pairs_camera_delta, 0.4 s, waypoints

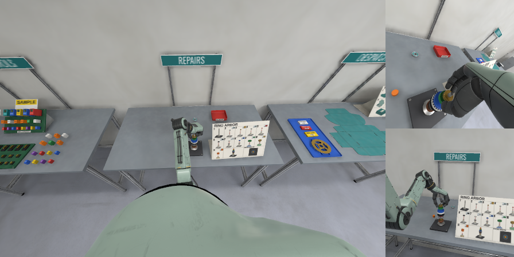R 11 51 942, -1 63 78, 78 -48 40, 34, tips 19 29 149, 30 82 150, 8 83 150, -14 49 79. Base. Head -18 51. Camera 954, 0 -63 -78

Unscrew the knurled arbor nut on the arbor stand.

position x=+0 y=+0 z=+0 rotation rx=-0.5 ry=+24.8 rz=+29.7 grip=-7 thumb thumb_x=+0 thumb_y=+4 thumb_z=+0 index index_x=+0 index_y=-4 index_z=+0 middle middle_x=+0 middle_y=-5 middle_z=-1 ring ring_x=+0 ring_y=+0 ring_z=+0 | base forward=+0 left=+0 turn_left=+0.0
